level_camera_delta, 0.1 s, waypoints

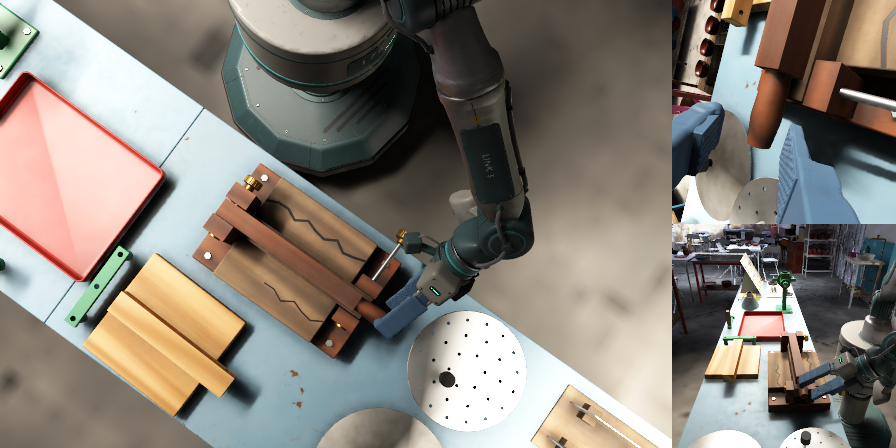R 99 1200 -26, -55 69 -48, 41 72 57, 49. Base. Camera 1314, 0 100 9, 100 0 0

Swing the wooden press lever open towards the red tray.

R488513493500500500496 B500500500
